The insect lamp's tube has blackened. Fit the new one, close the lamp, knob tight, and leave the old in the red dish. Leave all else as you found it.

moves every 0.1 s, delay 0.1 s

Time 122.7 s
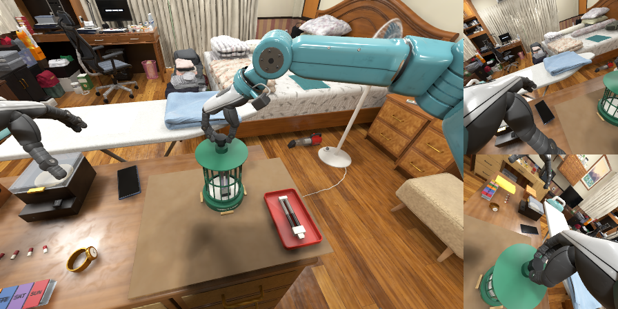C542 R493571347500600500412500548024t515526624i524565625m506565625e584521314 L424558320537592514534500406096t514527614i521379615m504378616e373546238 E483542

R500500500499549500500
R500500500499552500500
R500500500500554500500e458480502
R499500500500556500500
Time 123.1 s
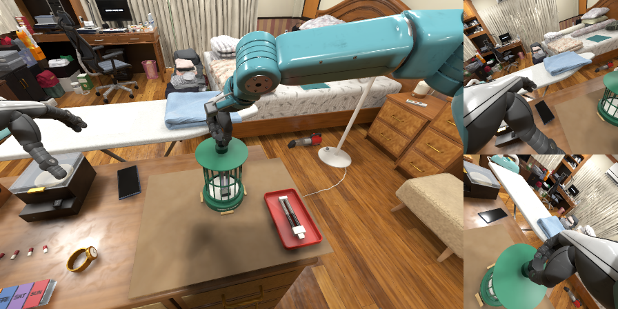C542 R493571347500600499466501594024t515526624i524565625m506564625e572511314 L424558320537592514534500406096t514527614i521379615m504378616e373546238 E483542

R499500500500557500500
R499500500500556500500e447495499
R499500500500556500500
R499500499500556500500
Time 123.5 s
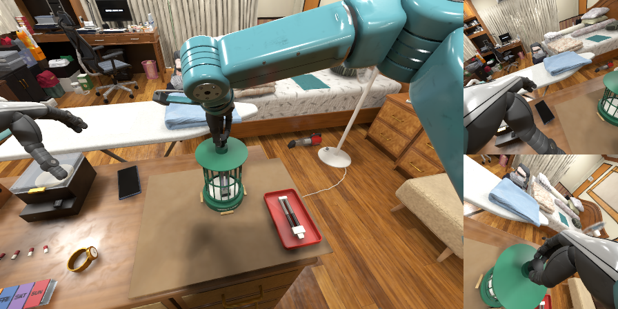C542 R493571347500600500544500590024t514525624i523564625m506564625e551509314 L424559320537592514534500406096t514527614i521379615m504378616e373546238 E483542

R499500499500554499500e455510496
R499500499500536499500
R499500499500515500500
Rt502513497i500494498m500494498
